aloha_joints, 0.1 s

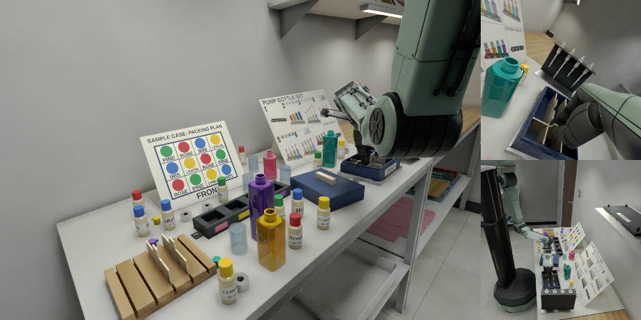R joints 25 6 91 -33 -69 54, 523 -315 70, 4 -9 -99, 26 -96 10, 0, tips 19 44 149, 22 62 150, 8 54 75, -13 51 67. Torso joints 786. Base. Camera -136 324 378, 91 -26 -33, -30 -95 -7
[0.440, 0.105, 1.592, -0.578, -1.209, 0.942, 0.00, 0.019, 0.044, 0.149, 0.022, 0.062, 0.150, 0.008, 0.054, 0.075, -0.013, 0.051, 0.067, 0.786, 0.000, 0.000, 0.000]

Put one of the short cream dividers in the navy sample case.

[0.439, 0.104, 1.591, -0.578, -1.209, 0.942, 0.02, 0.019, 0.040, 0.148, 0.021, 0.073, 0.150, 0.008, 0.053, 0.077, -0.013, 0.051, 0.069, 0.786, 0.000, 0.000, 0.000]
